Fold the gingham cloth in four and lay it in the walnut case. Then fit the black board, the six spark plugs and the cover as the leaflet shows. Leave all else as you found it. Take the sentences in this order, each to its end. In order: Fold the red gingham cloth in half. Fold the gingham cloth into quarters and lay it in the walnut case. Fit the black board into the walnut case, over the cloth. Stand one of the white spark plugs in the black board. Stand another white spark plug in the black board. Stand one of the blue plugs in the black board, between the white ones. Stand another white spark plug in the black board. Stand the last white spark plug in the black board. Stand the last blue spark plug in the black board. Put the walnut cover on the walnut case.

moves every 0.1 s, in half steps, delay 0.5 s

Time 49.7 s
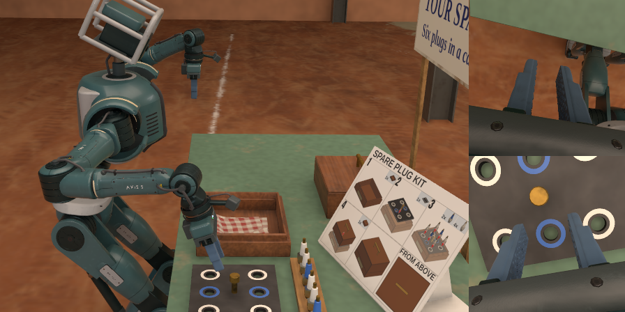C521 R494692567534594501502500400044e403648582 L464664813500600500502501400022e408642849

R514538502
R509524500500500500460
R504514500500500500460
R503506501500500500460
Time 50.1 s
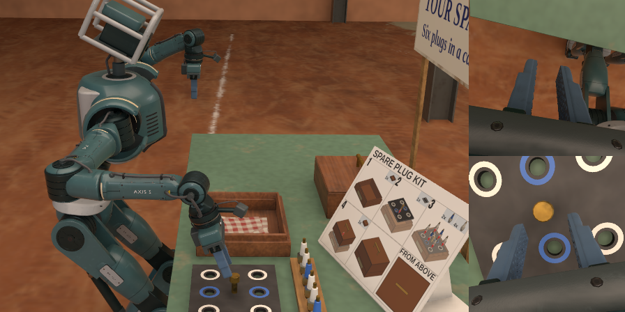C521 R502700569535594501503500400044e409647581 L465664813500600501502501400022e408642849

R502502499500500500466
hold
R500500500
hold
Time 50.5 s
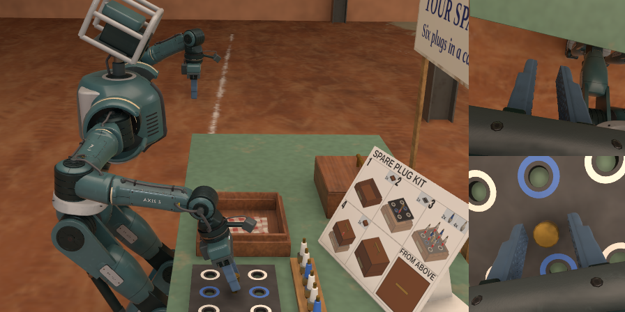C521 R504706569535594501503500400038e412647581 L464664813500600501502501400022e408642849

hold
hold
R500488500
R499470503
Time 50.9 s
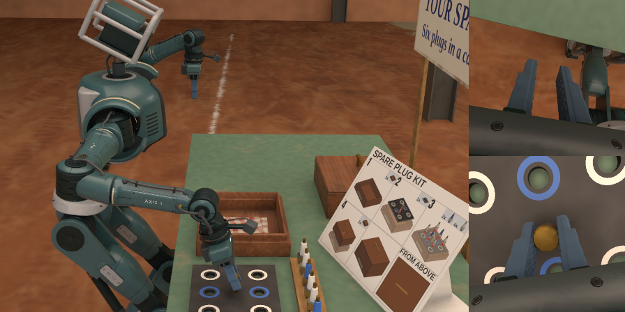C521 R504706569535594501503500400022e412646581 L464664813500600501502501400022e408642849

R503440514
R505418531
R507412559
R509422589
R511450611e518502500
R511478624
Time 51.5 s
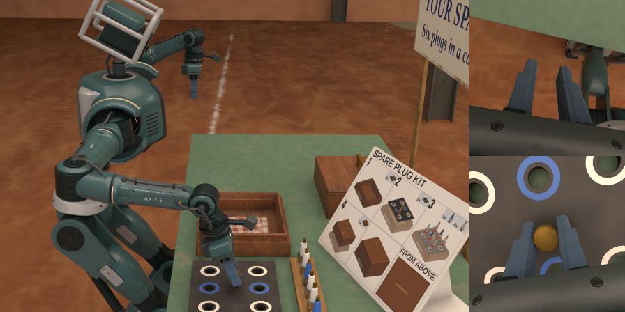C521 R504698571534594501503500400022e411646581 L465664813500600501502501400022e408642849

R509498630
R508508632500500500500
R507506631
R507500626
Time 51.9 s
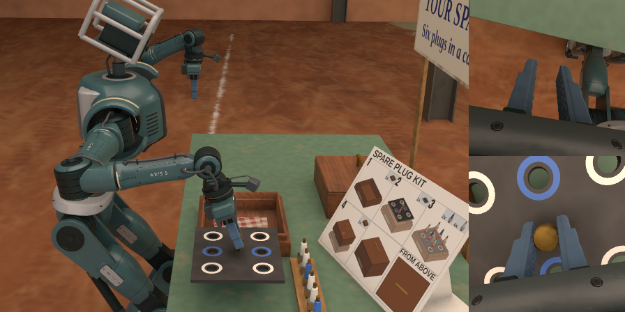C521 R506684588535594500502499400022e413646581 L464664813500600501502501400022e408642849

R507494615e579482510
R505494598e572478513
R501496569e551480512
R500496540e530490507
